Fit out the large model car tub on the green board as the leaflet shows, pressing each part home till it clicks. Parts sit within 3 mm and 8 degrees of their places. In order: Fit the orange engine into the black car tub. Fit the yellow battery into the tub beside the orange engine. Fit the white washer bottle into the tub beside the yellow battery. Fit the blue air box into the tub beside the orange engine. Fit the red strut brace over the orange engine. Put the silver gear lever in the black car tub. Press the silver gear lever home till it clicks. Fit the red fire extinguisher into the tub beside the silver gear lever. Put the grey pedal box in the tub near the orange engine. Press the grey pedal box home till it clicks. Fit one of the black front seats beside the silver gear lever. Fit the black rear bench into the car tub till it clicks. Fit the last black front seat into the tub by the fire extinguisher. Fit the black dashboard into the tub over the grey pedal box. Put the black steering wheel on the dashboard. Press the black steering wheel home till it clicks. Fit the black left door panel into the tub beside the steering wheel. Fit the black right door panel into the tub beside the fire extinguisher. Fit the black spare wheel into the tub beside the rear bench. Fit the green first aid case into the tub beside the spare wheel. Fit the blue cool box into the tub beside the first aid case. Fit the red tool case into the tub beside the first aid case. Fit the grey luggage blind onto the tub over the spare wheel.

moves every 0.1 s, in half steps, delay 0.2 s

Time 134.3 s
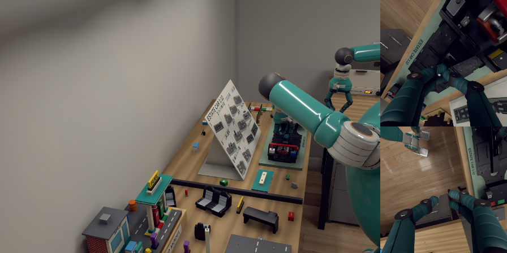C528 R651686627499600499417500555020t500481645i512518647m488518647e726629631 L594714622514597520408521466000t500506644i512497646m488497646e565626547

hold
hold
hold
hold
L500496500
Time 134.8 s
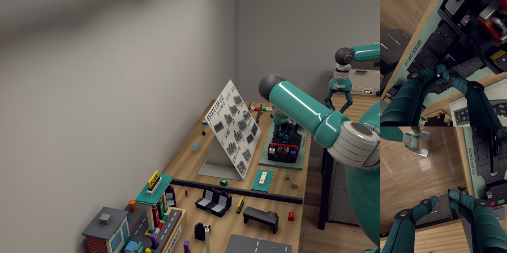C528 R651686627499600499417500555020t500481645i512518647m488518647e726629631 L594714622514597520408521466000t500506644i512497646m488497646e565626547

L500494500
L500494500502504500500
L498496498504506501500
L498500498504504499500
L500506500
L500510500
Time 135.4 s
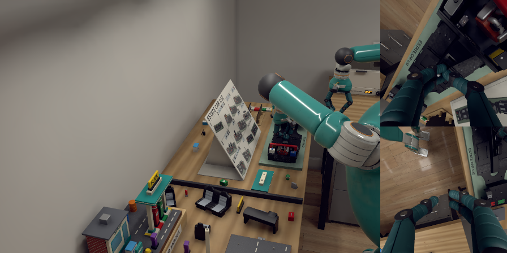C528 R651686627499600499417500555020t500481645i512518647m488518647e726629631 L594713622515596522407521469000t500506644i512497646m488497646e564625546

L500508500
L500504500
L500502500
hold
hold
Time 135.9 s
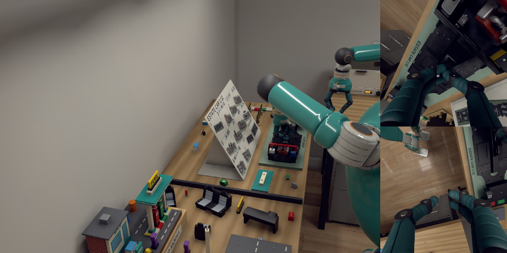C528 R651686627499600499417500555020t500481645i512518647m488518647e726629631 L594715622515596522407522469000t500506644i512497646m488497646e563626546

Lt500497499i500502499m500502499
hold
hold
L500504500t500499500i500501500
L500506500t500498499
L500508500i500502499
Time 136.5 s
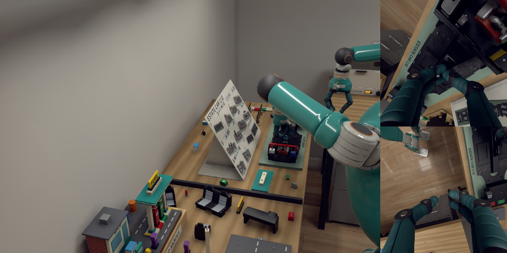C528 R651686627499600499417500555020t500481645i512518647m488518647e726629631 L594715622515596522407522469000t500505644i512497646m488497646e563626546

L500512500t500497499
Li500503499m500503499
Li500502500
L498510500t500497499
hold
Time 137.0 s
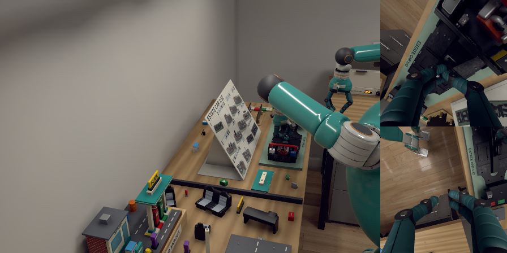C528 R651686627499600500417500555020t500481645i512518647m488518647e726629631 L594715622516596522408522469000t500505644i512498645m488497646e563626546

hold
L498506500
L498500500
Lt500501499i500498500m500499499
Lt500507500i500492500m500492500
Lt500511501i500487501m500487501
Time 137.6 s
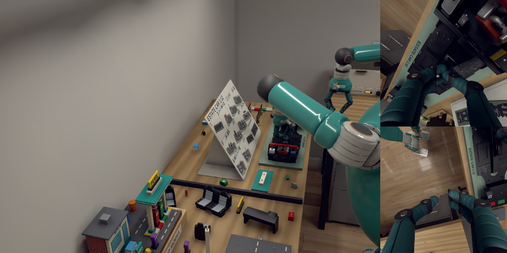C528 R651686627499600499417500555020t500481645i512518647m488518647e726629631 L594715622516596522407522469000t500505644i512498646m488497646e563626546

Lt500512502i500488501m500488501
Lt500512503i500491502
Lt500506501i500496500
Lt500501500
hold
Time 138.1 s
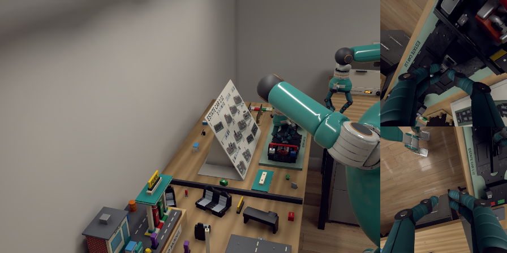C528 R651686627499600500417500555020t500481645i512518647m488518647e726629631 L594715622515596522407522469016t500518646i512484647m488485647e563626546

hold
hold
hold
hold
hold
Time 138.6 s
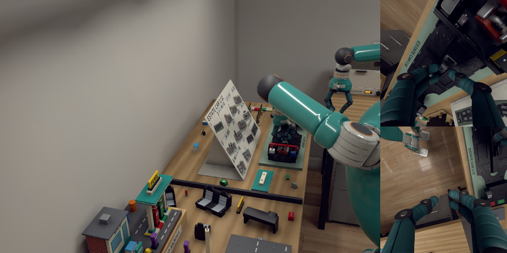C528 R651686627499600500417500555020t500481645i512518647m488518647e726629631 L594715622515596522407522469016t500517645i512484646m488485647e563626546

hold
Lm500499500
hold
hold
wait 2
R491512506500488502500
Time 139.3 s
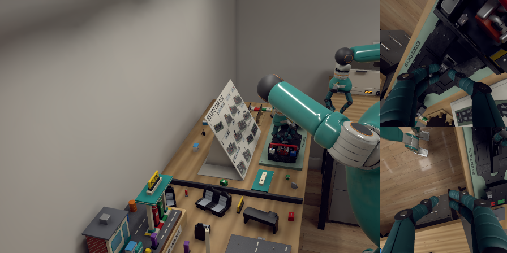C528 R651686627499600499417500555020t500481645i512518647m488518647e726629631 L594715622515596522407522469016t500517645i512484646m488484646e563626546

R477524512499474504500
R464536518499462508500
R455546524500450510500
R446558531502436513500
R437566535503428517500
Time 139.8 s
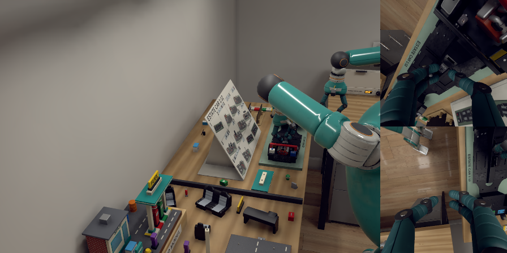C528 R644694631495600498405495530020t500481645i512518647m488518647e722633634 L594715622515596522407522469016t500517645i512484646m488484646e563626546

R439564534503432517500
R448556529506440513500
R462540521506454511500e472522507
R475528514505468507500
R484516509503480505500 Lm500500501
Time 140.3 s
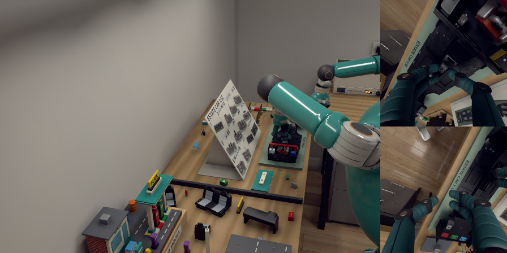C528 R629709639484599495405483473020t500481645i512518647m488518647e713643637 L594715622515596522407522469016t500517645i512484646m488484646e563626546

R491512506501488504500
R495506503
hold
Lm500499500
hold
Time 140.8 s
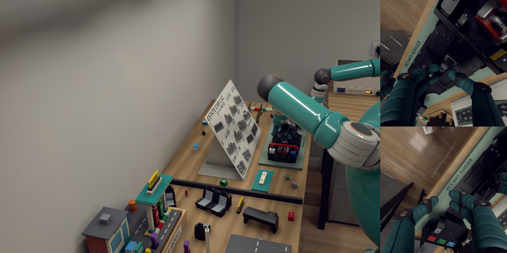C528 R627712641482598495409481463020t500481645i512518647m488518647e712645638 L594715622515596522407522469016t500517645i512484646m488485647e563626546

hold
hold
Lm500499500
hold
L500498500
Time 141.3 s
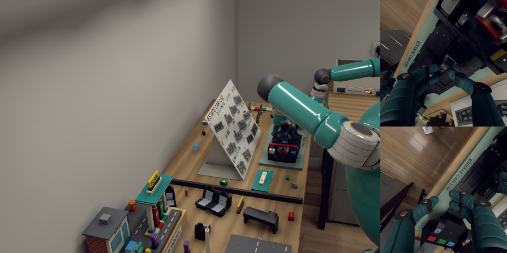C528 R627712641482598495409481463020t500481645i512518647m488518647e712645638 L594715622515596522407522469016t500517645i512484646m488484647e563626546

L500492500498500502500
L498490500497498504500
L498494498495496503500
L498500498493496503500
L496500499
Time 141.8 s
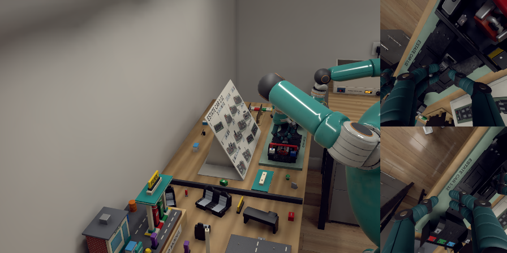C528 R627712641482598495409481463020t500481645i512518647m488518647e712645638 L594714622513597520408520467016t500517645i512484646m488484647e564625546

L496500499495498503500
L496498497493496503500
L498498498493496503500
L496500499495496503500
L496500497495498503500
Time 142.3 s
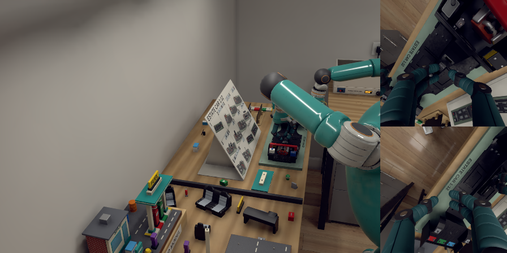C528 R627712641482598495409481463020t500481645i512518647m488518647e712645638 L593713621511598515408516464016t500517645i512484646m488484647e567625548

L498500498495498503500
L498498500495496503500
L496500499493496503500
L496500497493496503500
L498500498495498503500
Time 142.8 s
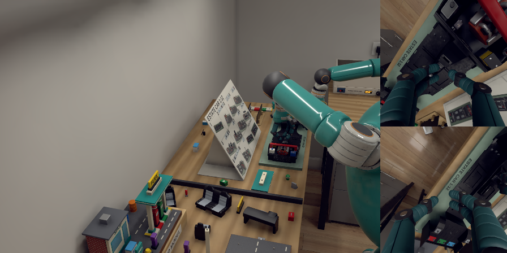C528 R627712641482598495409481463020t500481645i512518647m488518647e712645638 L592713621507599511409511460016t500517645i512484646m488484647e569625549

L498498498495498505500
L496500497495496505500
L496500499495496503500
L496500499495498503500
L498500498495498503500
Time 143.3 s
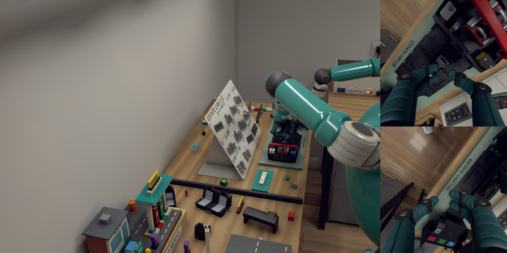C528 R627712641482598495409481463020t500481645i512518647m488518647e712645638 L591713620503600506410506457016t500517645i512484646m488484647e571625550

hold
hold
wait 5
L500500498494492499500
L500500498492486499500
L502502498494490499500
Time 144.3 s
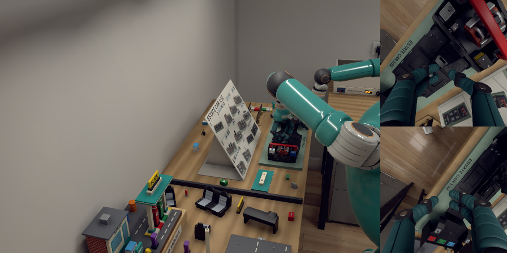C528 R627712641482598495409481463020t500481645i512518647m488518647e712645638 L591713620502600504411503455016t500517645i512484646m488484647e573626551

hold
hold
L500502500
L500504500
L500504500
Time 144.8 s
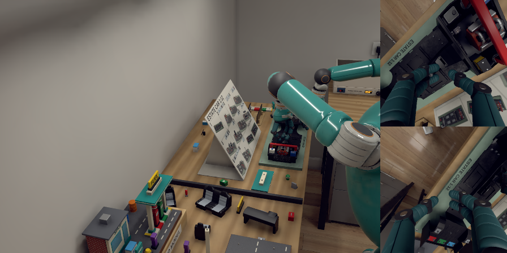C528 R627712641482598495409481463020t500481645i512518647m488518647e712645638 L591713619502600500414502450016t500517645i512484646m488484647e574627552

hold
L500502500
hold
hold
hold
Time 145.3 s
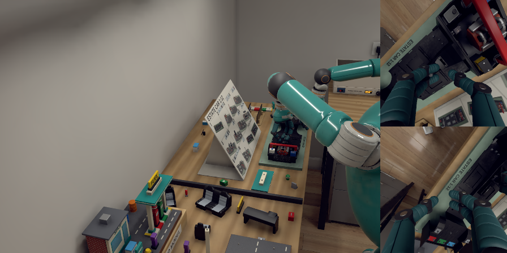C528 R627712641482598495409481463020t500481645i512518647m488518647e712645638 L591714619502600501413502450016t500517645i512484646m488484647e574627552

Li500500501
hold
hold
hold
hold
L500502500497500504500
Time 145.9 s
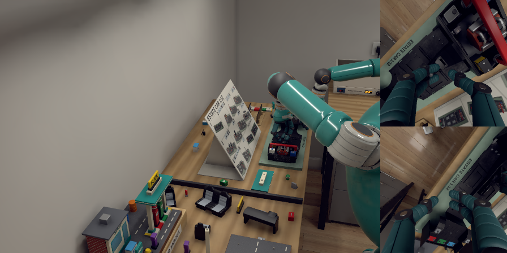C528 R627712641482598495409481463020t500481645i512518647m488518647e712645638 L591714619502600501413502450016t500517645i512484647m488484647e574627552

L500502500495500507500
L500502500494500511500
L500502500494500513500
L500502500491500515500
L500502500489500516500
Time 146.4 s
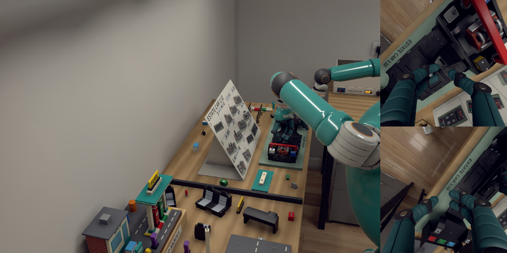C528 R627712641482598495409481463020t500481645i512518647m488518647e712645638 L591713619496600497414495450016t500517645i512484647m488484647e578627554

L500502502489500516500
L500502502491502517500
L500500500491502517500
L502500500491500517500
L504500501494500511500i500499500
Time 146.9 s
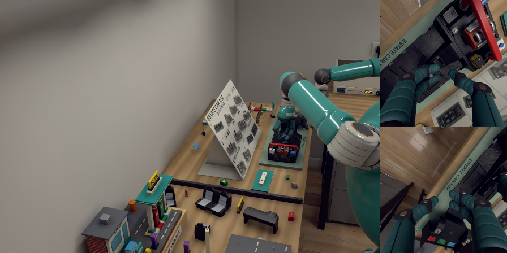C528 R627712641482598495409481463020t500481645i512518647m488518647e712645638 L591713619482598488416478451016t500517645i512485647m488484647e588631558

L502500500
hold
hold
hold
hold
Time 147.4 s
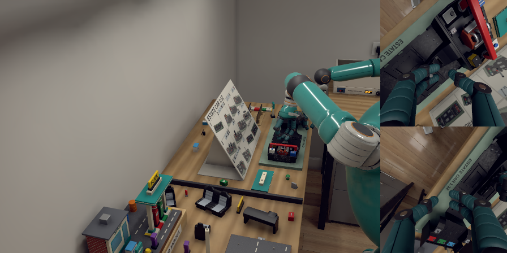C528 R627712641482598495409481463020t500481645i512518647m488518647e712645638 L591713619477596485417473452016t500517645i512484646m488484647e591632559

Li500498501
L502498500
L504498503500500498500
L504498503
L506498503i500501500
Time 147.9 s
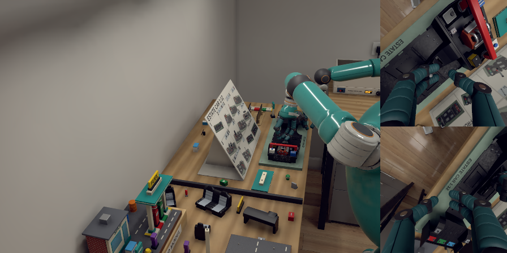C528 R627712641482598495409481463020t500481645i512518647m488518647e712645638 L592712620478596485417473452017t500517645i512483647m488484647e591632559

L506496503
L506496503i500501499
L508496503
L507496505
L507496505
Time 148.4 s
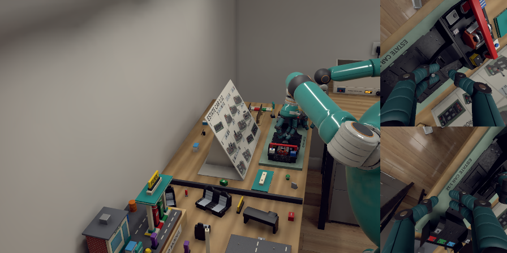C528 R627712641482598495409481463020t500481645i512518647m488518647e712645638 L593712620478596485416473452016t500517645i512484646m488484647e593633559

L507498505
L508496503
L508496503
L507496505
hold
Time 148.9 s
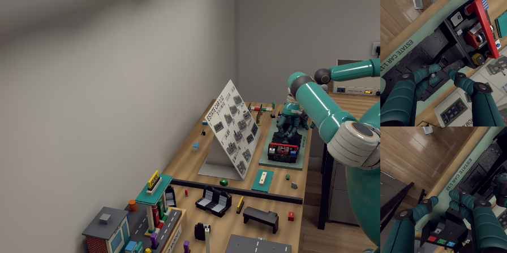C528 R627712641482598495409481463020t500481645i512518647m488518647e712645638 L595710622478596485417473452016t500517645i512484646m488484647e595634560

hold
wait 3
R500500500505500505500
R502502500510500510500
R504504501517502517500
R506506499522502524500
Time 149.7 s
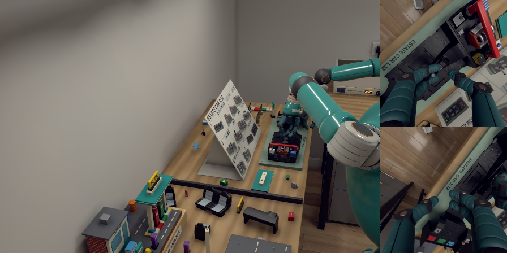C528 R627712641479598498409480463020t500481645i512518647m488518647e714645637 L596710622478596485417473452016t500517645i512484646m488484647e596634560

R506506499527500529500
R506506499531502532500
R506508499532502534500
R506508499532500536500
R504508499530500534500
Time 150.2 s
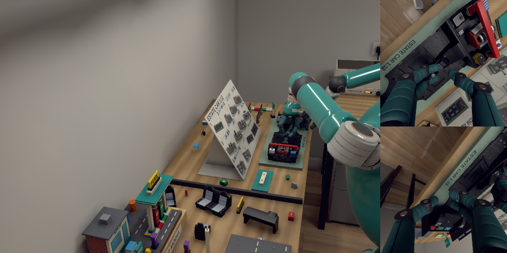C528 R628713642456587522415468458020t500481645i512518647m488518647e727644633 L596710622478596485416474452016t500517645i512484646m488484647e596634560

R502506500527502529500
R502504502520502522500
R502502500514500515500
R500502500509500508500
R500500500505500505500
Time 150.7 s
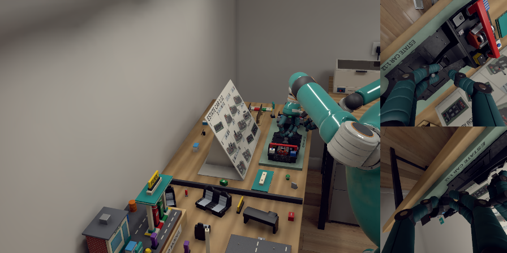C528 R629715642437566541424459450020t500481645i512518647m488518647e734649630 L596710622478596485416474452016t500517645i512484646m488484647e596634560

R500500500504500503500
hold
hold
hold
hold
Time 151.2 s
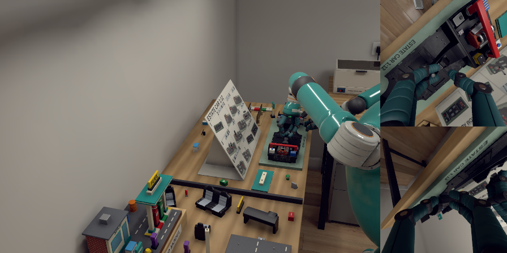C528 R629715642435562543425458448020t500481645i512518647m488518647e735650629 L596710622478596485417473452016t500517645i512484646m488484647e596634560

L500498500502506502500
L500496500504514503500
L498496500506520503500
L498496500508522503500
L498496502507524505500
L498496502505524505500
L500496502504524503500e499474494
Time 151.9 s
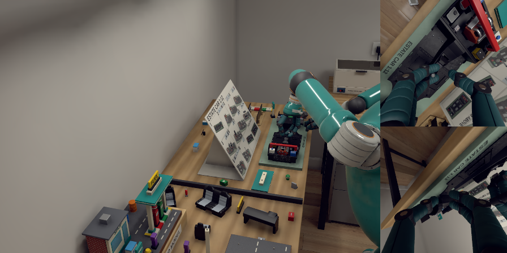C528 R629715642435562543425458448020t500481645i512518647m488518647e735650629 L595709622473596494411473464016t500517645i512484646m488484647e593627558

L498496502502526500500
L498498502502528500500
R500502500 L498500502500530498500
L497500504500530498500
L497500504500530498500
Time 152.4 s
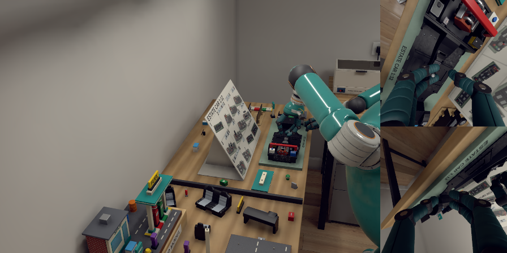C528 R629715642435562543425458448020t500481645i512518647m488518647e735650629 L595709623471596503405472487016t500517645i512484646m488484647e590622556

L500500502500530498500
L498500502500530500500
L497500504500530500500
L497498504500530500500
L500500502500528500500
